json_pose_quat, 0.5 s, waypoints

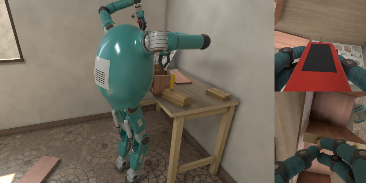R 329 -22 956, -3 1 -100, -93 36 3, 0, tips 0 -9 144, 12 8 146, -12 2 144. L 422 352 1230, 31 3 -95, 21 97 10, 35, tips 0 26 144, 12 -26 146, -12 -26 146. Base. Camera -680 -908 1325, 58 70 -41, 77 -64 1
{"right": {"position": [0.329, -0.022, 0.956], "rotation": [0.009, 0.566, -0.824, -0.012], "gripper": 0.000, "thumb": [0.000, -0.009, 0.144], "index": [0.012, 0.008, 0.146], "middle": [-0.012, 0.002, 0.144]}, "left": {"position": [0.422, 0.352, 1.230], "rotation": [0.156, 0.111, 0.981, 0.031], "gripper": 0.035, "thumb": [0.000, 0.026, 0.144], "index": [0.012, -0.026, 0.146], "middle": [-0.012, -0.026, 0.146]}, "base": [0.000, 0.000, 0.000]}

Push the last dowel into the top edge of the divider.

{"right": {"position": [0.329, -0.022, 0.952], "rotation": [0.009, 0.567, -0.824, -0.011], "thumb": [0.000, -0.006, 0.143], "index": [0.012, 0.001, 0.143], "middle": [-0.012, 0.002, 0.145]}, "left": {"position": [0.421, 0.352, 1.232], "gripper": 0.020, "thumb": [0.000, -0.018, 0.120], "index": [0.012, 0.014, 0.126], "middle": [-0.012, 0.014, 0.126]}}
